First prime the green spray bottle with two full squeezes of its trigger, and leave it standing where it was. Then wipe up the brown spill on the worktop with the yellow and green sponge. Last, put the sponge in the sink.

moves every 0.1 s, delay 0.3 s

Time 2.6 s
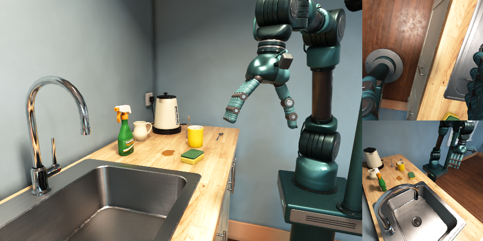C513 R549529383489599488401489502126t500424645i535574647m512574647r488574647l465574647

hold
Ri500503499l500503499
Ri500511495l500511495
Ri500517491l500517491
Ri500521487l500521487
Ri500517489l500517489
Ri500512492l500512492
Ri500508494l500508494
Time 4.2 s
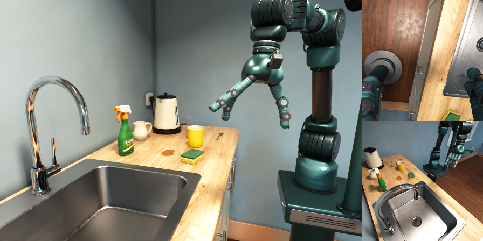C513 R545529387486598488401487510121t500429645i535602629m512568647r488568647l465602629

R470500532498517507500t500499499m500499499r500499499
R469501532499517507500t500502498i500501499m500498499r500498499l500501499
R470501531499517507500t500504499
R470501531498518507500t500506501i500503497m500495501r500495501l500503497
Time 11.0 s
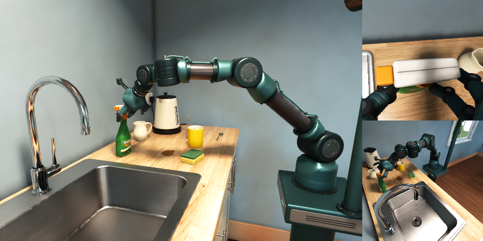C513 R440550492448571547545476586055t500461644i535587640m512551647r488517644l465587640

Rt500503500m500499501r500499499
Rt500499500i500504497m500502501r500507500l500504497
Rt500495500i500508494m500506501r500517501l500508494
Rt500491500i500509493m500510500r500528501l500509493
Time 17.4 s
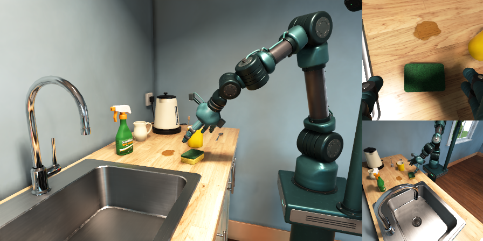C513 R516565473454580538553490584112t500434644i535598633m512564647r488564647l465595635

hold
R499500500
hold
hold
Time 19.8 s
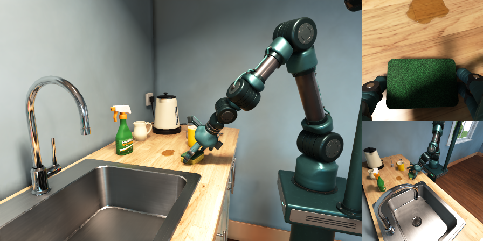C513 R514588477455582537553491584092t500443645i535598633m512553647r488553647l465601631

Rt500510500m500496500r500495500
hold
Rt500499500m500495500
Rt500502500m500498500r500497500l500501499
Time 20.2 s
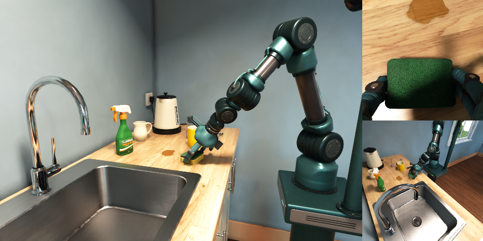C513 R514588477455581537553491584084t500446645i535598633m512548647r488548647l465601630

Rt500506500i500502498m500495500r500494500l500499501
Rt500512500i500499501m500492500r500491500l500495504
Rt500512500i500496503m500491500r500490500l500492506
R498499500t500512500i500495504r500491500l500493506
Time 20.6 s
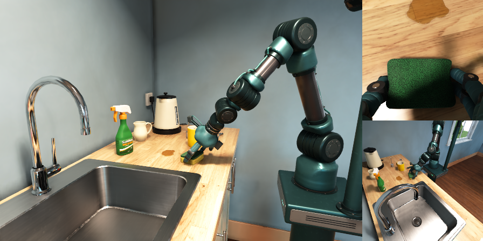C513 R514588477455581537553491584082t500447645i535598633m512546647r488547647l465601631

R492491502i500495504m500493499r500491499l500493505
R486484505500501500500t500510499i500495504m500493499r500491499l500493504
R486486505500507501500t500510499i500497502m500493499r500491499l500493504
R488493503500514501500t500508500m500495500l500493504
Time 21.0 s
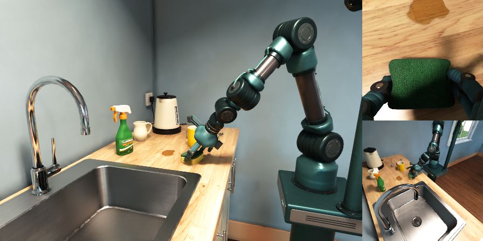C513 R513588477455582537553491584071t500453645i535593637m512541647r488543647l465594636

R489498502500518500500t500506500r500494500l500493504
R489499503500518500500t500504500i500503498m500498500l500495503
R489499503500518500500i500505496r500496500l500500499
R489500503500518500500t500503500i500507495m500499500l500506497
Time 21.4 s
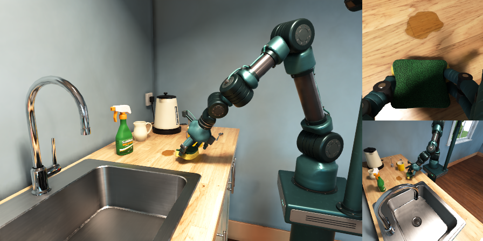C513 R508583479460581542564492576064t500456644i535588641m512537646r488539646l465586641

R489501503501517500500t500502500i500507494r500496500l500509495
R488503503501515500500i500508494r500497500l500509494
R485506504500510500500t500502500i500508494m500499500l500507495
R483509506t500502500i500508494l500507495
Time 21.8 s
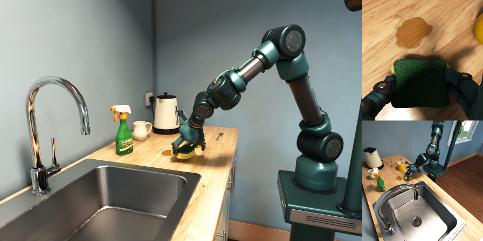C513 R503583480473582551582492557065t500456644i535590639m512537646r488540647l465586641

R489506505i500506495l500506496
Ri500504497m500499500l500504497
R500500500l500503498
Ri500503497m500499500l500502498
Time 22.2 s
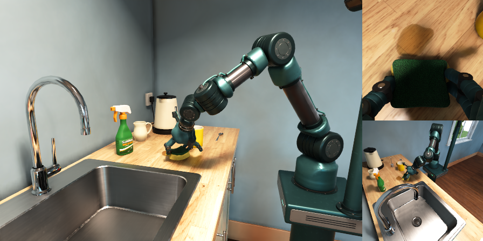C513 R497585482480582554588491546067t500454645i535597634m512538647r488540647l465595635

R500501500
R498504504t500503500i500501499l500501499
R496508508l500504497
R494510511
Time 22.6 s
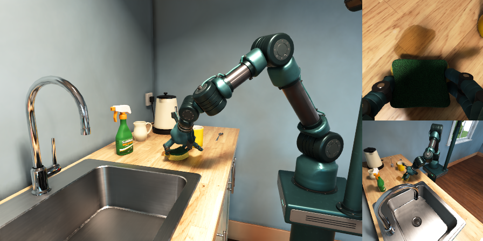C513 R497585482479581554588491547068t500454645i535600632m512539647r488541647l465599632

R493509513
R492506517r500496500
R490503521
R488502522
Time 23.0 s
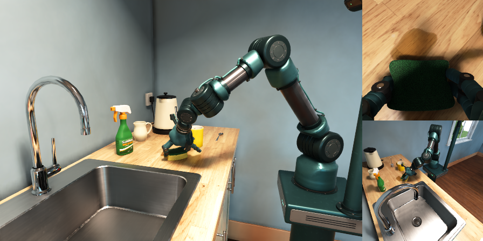C513 R495588485479581554588492547069t500453644i535601631m512540647r488541647l465600631

R488501522
R489501523
R489501523
R489502522
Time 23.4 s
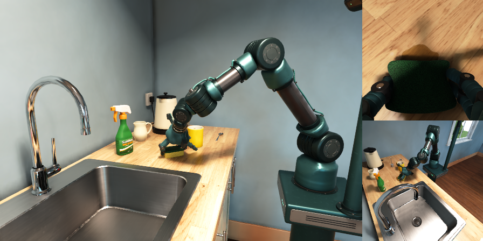C513 R491589494479582554588491547070t500453644i535601631m512540647r488542647l465601630

R488502522
R487501519
R486501515
R487502505
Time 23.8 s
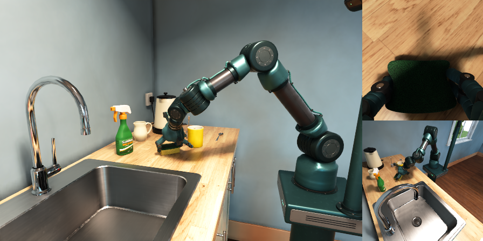C513 R486589503479582554588491547070t500453644i535601631m512540647r488542647l465601630

R490501495
R497501485
R505502480t500505500i500499501m500496500r500494500l500499500
R510502477t500506500i500497503m500495500r500493500l500498502
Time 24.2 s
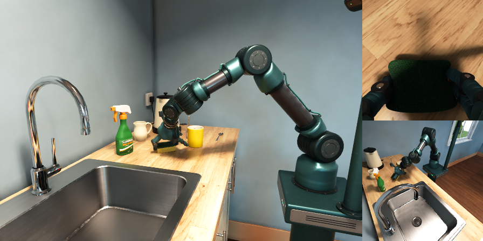C513 R481589507480582554588491546071t500453644i535601631m512541647r488542647l465601630

R511501477i500496503l500496503
R511501477i500497502l500494504
R512501477l500497503
R512501477t500505500i500499501m500496500r500495500l500498501
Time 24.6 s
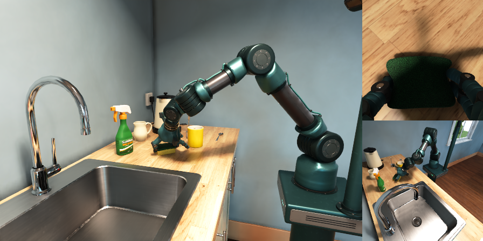C513 R483589499479581554588492547070t500453644i535599632m512541647r488542647l465600631

R512501477m500497500l500501500
R511499477i500501500l500501499
R511495477i500501499
R510484477t500504500i500502498r500496500l500503498
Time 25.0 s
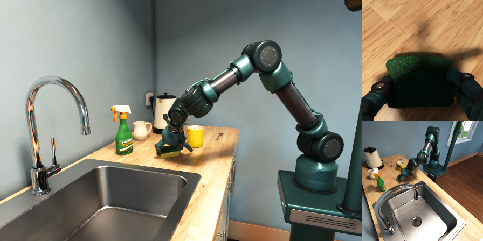C513 R488589490479581554588492547070t500453644i535597634m512540647r488541647l465596635

R508474480i500503497
R506473483l500506495
R504479488i500506495
R503488493
